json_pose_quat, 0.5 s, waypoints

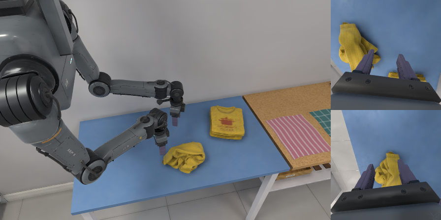R 366 24 970, 0 0 -100, -15 99 0, 59. L 488 194 968, 0 0 -100, 42 91 0, 59. Base. Camera 289 -695 1895, 11 72 -68, 98 -19 -4
{"right": {"position": [0.366, 0.024, 0.970], "rotation": [0.001, 0.076, -0.997, 0.000], "gripper": 0.059}, "left": {"position": [0.488, 0.194, 0.968], "rotation": [0.001, -0.215, -0.977, 0.001], "gripper": 0.059}, "base": [0.000, 0.000, 0.000]}

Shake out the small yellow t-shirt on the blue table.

{"right": {"position": [0.382, 0.029, 0.909], "rotation": [0.003, 0.022, -1.000, 0.001], "gripper": 0.048}, "left": {"position": [0.510, 0.143, 0.909], "rotation": [-0.002, -0.216, -0.976, -0.001], "gripper": 0.048}}
